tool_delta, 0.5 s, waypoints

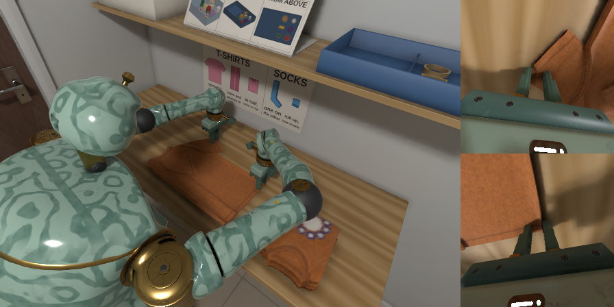R 150 718 619, 1 100 -1, 65 0 76, 22. L -40 717 879, 0 100 0, -66 0 -75, 23. Base. Camera 732, 3 67 74, 100 -4 0

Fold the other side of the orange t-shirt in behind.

R500498504499500500493 L500503503500500500493 B500500500
